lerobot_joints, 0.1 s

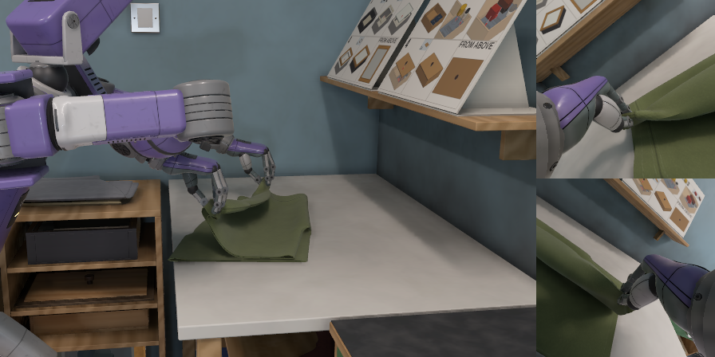R joints 128 -2 -104 127 -137 113 -52, 406 87 107, 33 -1 -94, 94 -5 33, 0, tips 16 36 125, 22 51 126, 5 51 127, -12 47 122. L joints -29 88 43 96 81 -12 6, 543 487 65, 39 -2 -92, -92 5 -39, 0, tips 15 -35 125, 21 -50 126, 2 -50 127, -12 -47 122. Torso joints 346. Base. Camera 411 -1225 463, 8 97 -22, 100 -8 1
{"right_j1.pos": 127.7, "right_j2.pos": -1.6, "right_j3.pos": -104.3, "right_j4.pos": 126.7, "right_j5.pos": -137.1, "right_j6.pos": 112.8, "right_j7.pos": -51.9, "right_grip.pos": 0, "right_thumb_x.pos": 16.1, "right_thumb_y.pos": 36.2, "right_thumb_z.pos": 125.0, "right_index_x.pos": 21.6, "right_index_y.pos": 50.6, "right_index_z.pos": 125.8, "right_middle_x.pos": 4.7, "right_middle_y.pos": 50.9, "right_middle_z.pos": 126.6, "right_ring_x.pos": -12.4, "right_ring_y.pos": 47.5, "right_ring_z.pos": 122.1, "left_j1.pos": -28.8, "left_j2.pos": 87.6, "left_j3.pos": 42.6, "left_j4.pos": 96.1, "left_j5.pos": 81.0, "left_j6.pos": -11.9, "left_j7.pos": 6.3, "left_grip.pos": 0, "left_thumb_x.pos": 14.5, "left_thumb_y.pos": -35.4, "left_thumb_z.pos": 124.7, "left_index_x.pos": 21.3, "left_index_y.pos": -50.2, "left_index_z.pos": 125.6, "left_middle_x.pos": 2.4, "left_middle_y.pos": -50.4, "left_middle_z.pos": 127.2, "left_ring_x.pos": -12.4, "left_ring_y.pos": -47.0, "left_ring_z.pos": 121.9, "t1.pos": 346.2, "forward.pos": 0.0, "left.pos": 0.0, "turn_left.pos": 0.0}

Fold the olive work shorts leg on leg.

{"right_j1.pos": 123.8, "right_j2.pos": -2.9, "right_j3.pos": -106.8, "right_j4.pos": 126.9, "right_j5.pos": -140.6, "right_j6.pos": 114.8, "right_j7.pos": -50.3, "right_grip.pos": 1, "right_thumb_x.pos": 21.7, "right_thumb_y.pos": 81.5, "right_thumb_z.pos": 98.5, "right_index_x.pos": 17.8, "right_index_y.pos": 21.9, "right_index_z.pos": 109.5, "right_middle_x.pos": 5.1, "right_middle_y.pos": 35.2, "right_middle_z.pos": 117.3, "right_ring_x.pos": -12.4, "right_ring_y.pos": 47.9, "right_ring_z.pos": 122.0, "left_j1.pos": -29.3, "left_j2.pos": 86.6, "left_j3.pos": 41.9, "left_j4.pos": 96.6, "left_j5.pos": 79.4, "left_j6.pos": -9.7, "left_j7.pos": 6.9, "left_grip.pos": 0, "left_thumb_x.pos": 21.2, "left_thumb_y.pos": -80.3, "left_thumb_z.pos": 98.3, "left_index_x.pos": 17.7, "left_index_y.pos": -22.4, "left_index_z.pos": 109.9, "left_middle_x.pos": 6.0, "left_middle_y.pos": -33.7, "left_middle_z.pos": 117.4, "left_ring_x.pos": -12.4, "left_ring_y.pos": -46.9, "left_ring_z.pos": 121.9, "t1.pos": 345.9, "forward.pos": 0.0, "left.pos": 0.1, "turn_left.pos": 0.0}
